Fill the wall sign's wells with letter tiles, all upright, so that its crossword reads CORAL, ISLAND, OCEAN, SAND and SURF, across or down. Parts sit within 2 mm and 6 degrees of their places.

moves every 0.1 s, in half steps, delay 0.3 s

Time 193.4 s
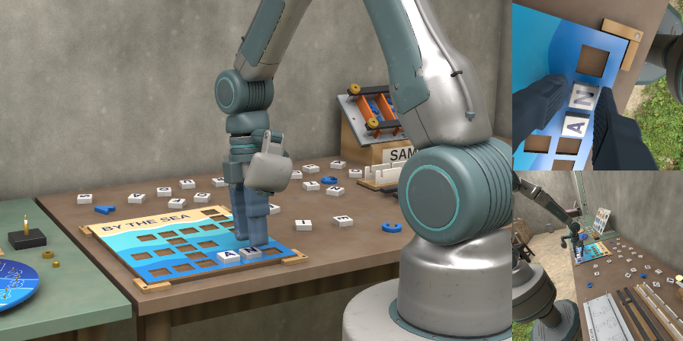C515 R500625589509598484547482413032e534490550

R570492577502506499500
R572498576
R571502578502504499500
R571506578502506499500
R566508574
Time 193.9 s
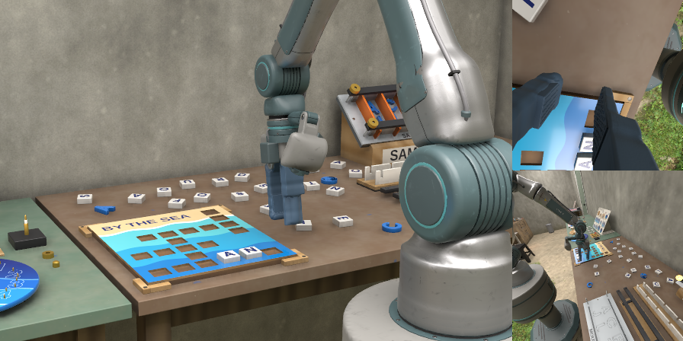C515 R517621608507598484542482411037e542492559

R561510567502504499500
R553510558502504499500
R542508547
R528504529
R515502515502502499500
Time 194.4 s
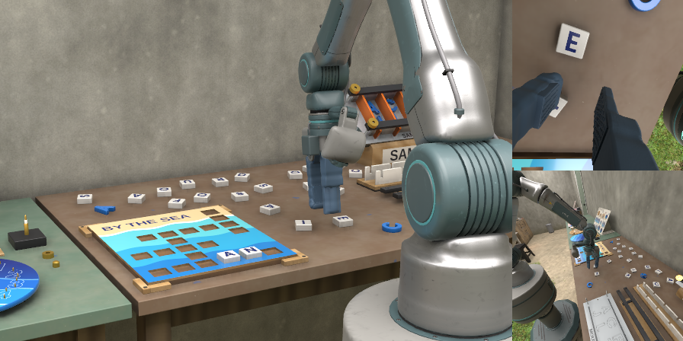C515 R535624628506598483539482410037e549498571

hold
hold
hold
hold
hold
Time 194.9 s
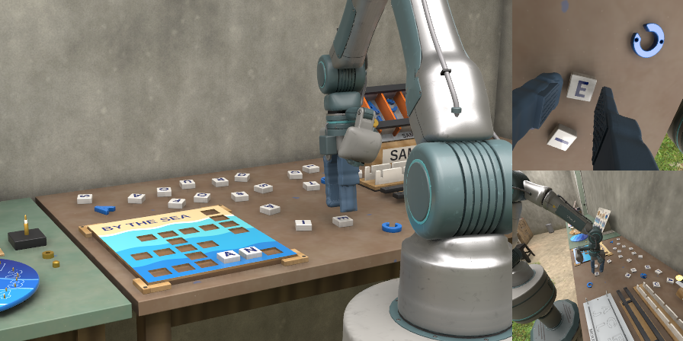C515 R540625635506598484537483409037e551500574

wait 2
R498508496
R500520496
R501524497
R501522497
R499516498
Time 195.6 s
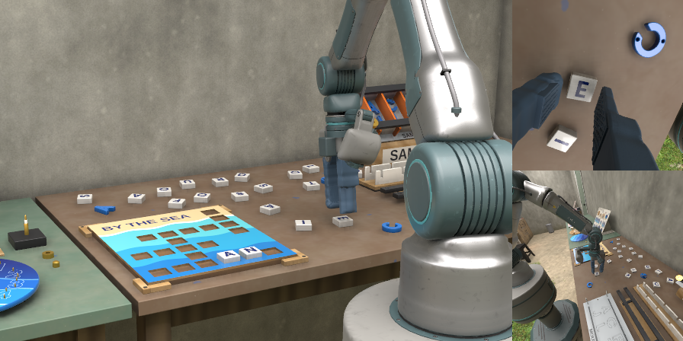C515 R540628634506599484537483409037e551501575

R499508498
hold
hold
R500498496500500500463
hold
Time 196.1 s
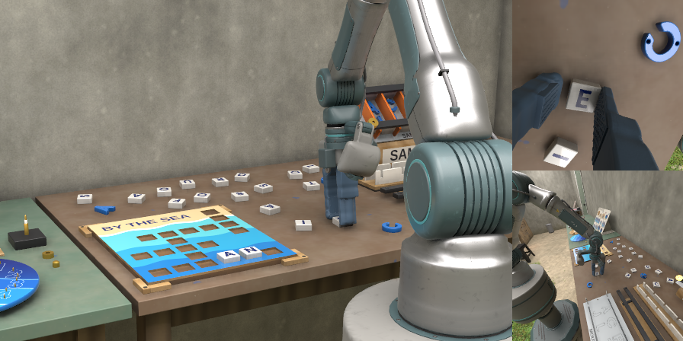C515 R540632635506599484537483409037e550503577

hold
hold
hold
hold
R499482498
R499468498
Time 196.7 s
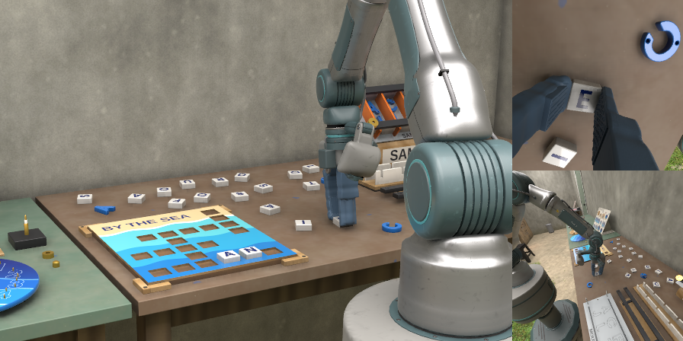C515 R540632634506598484537483409028e550503577

R489466496502494499500
R477474492500484500500
R453480487500466500500
R432480484500450500500
R415480480500440500500
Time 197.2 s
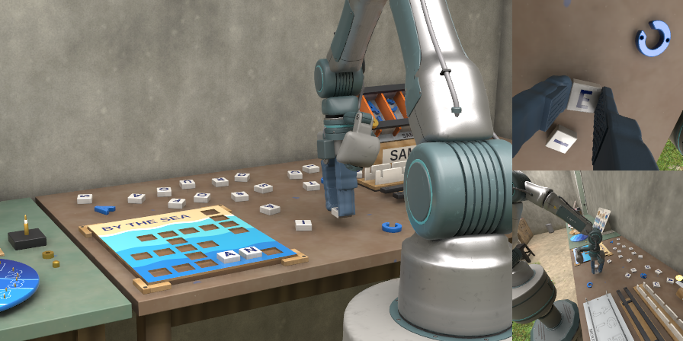C515 R538626634507599484542483411028e549500574

R408480479500436500500
R406484479500434500500
R403486481501432502500
R403490481499432503500
R403494481499432503500
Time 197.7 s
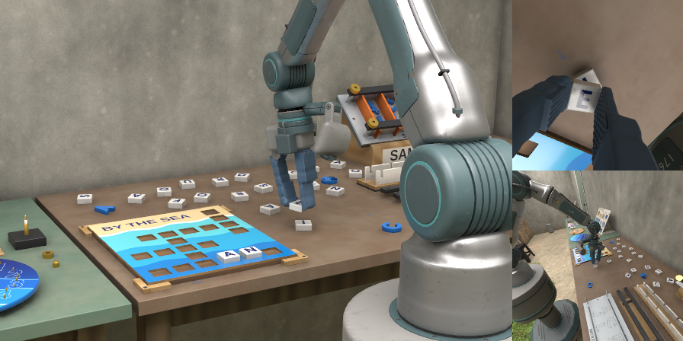C515 R516622629515598491583482446028e537499568

R401498482501434502500
R401502482501436502500
R406506484501438502500
R415512484501442502500
R428514485501452502500
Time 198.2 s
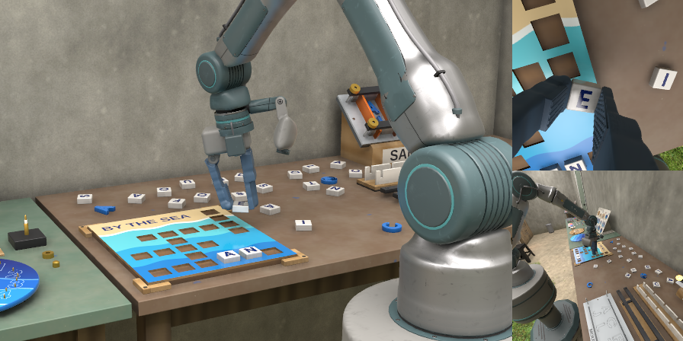C515 R489621625518598501598482506028e524501563

R442514488501462502500
R462510492501476502500
R481506495500486500500
hold
R499498498
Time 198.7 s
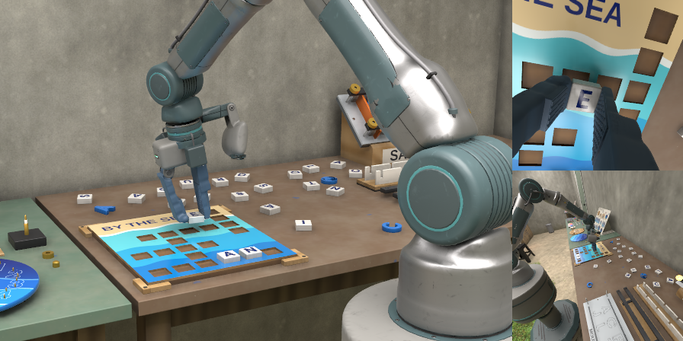C515 R471625622516598508588482544028e515505561

hold
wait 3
R504498500
hold
hold
hold
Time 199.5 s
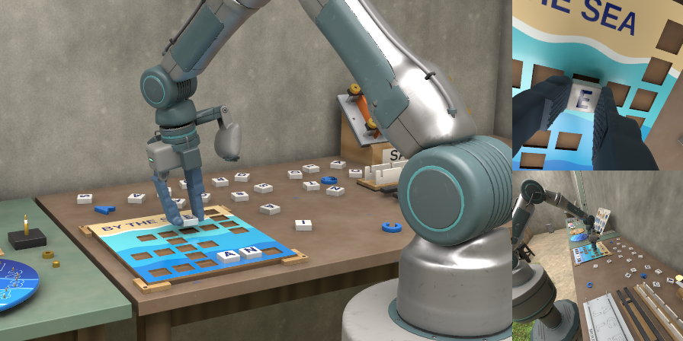C515 R470625622516598508587482547028e514506561

R502502499
R502508499501500497500
R502512499
R502510499
R504510498
R502508499
